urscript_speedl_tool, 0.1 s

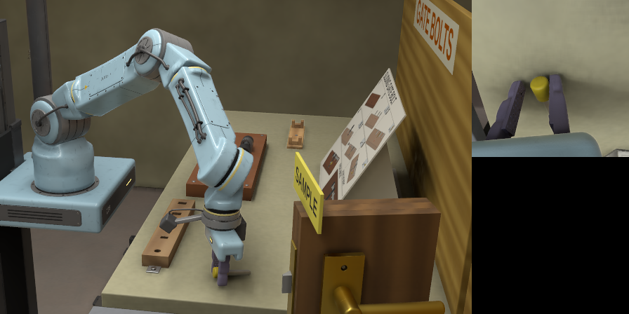R -20 595 1053, -6 100 -2, -27 0 96, 32. Camera 610, 1 34 94, 100 -2 0

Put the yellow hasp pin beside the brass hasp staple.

speedl(in_tool([-0.006, 0.001, 0.003, 0.00, 0.00, 0.00]), a=5)
rq_move(255)
